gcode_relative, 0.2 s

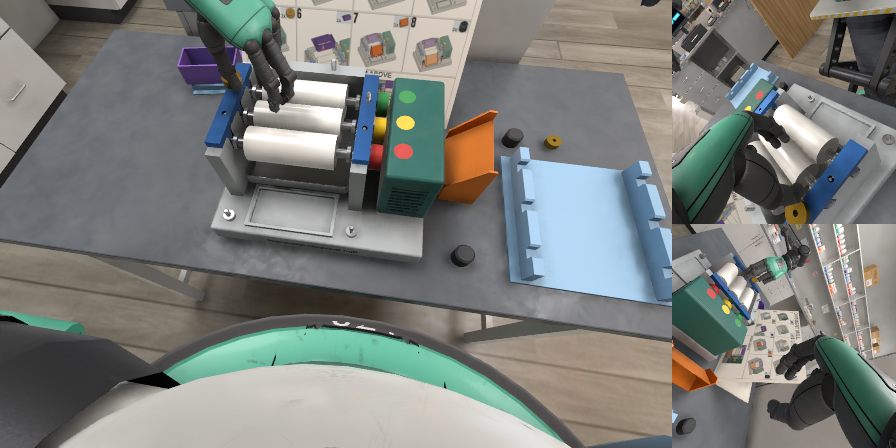R 473 -273 1123, 46 20 -86, 10 96 27, 33, tips 15 23 125, 23 71 125, 6 71 125, -10 40 66, -22 39 60. L 421 176 1006, 0 0 -100, 34 94 0, 55, tips 15 -14 125, 24 -84 126, 6 -84 125, -10 -40 66, -21 -39 59. Base. Head 9 60. Camera 106 10 1298, 41 8 -91, 15 -99 -2

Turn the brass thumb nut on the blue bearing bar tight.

T1 G91 G1 X0.0 Y0.0 Z0.0 A0.0 B0.0 C0.0 S33.1
T2 G91 G1 X5.2 Y16.4 Z0.3 A0.0 B0.0 C0.0 S59.0
T2 M100 (thumb) -0.1 3.7 -0.1
